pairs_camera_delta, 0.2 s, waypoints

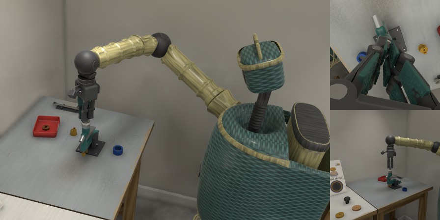R -311 19 1428, -13 83 54, -63 -49 60, 6. Camera 1033, 13 -83 -54

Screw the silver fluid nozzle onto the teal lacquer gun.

position x=+0 y=+1 z=+1 grip=-6
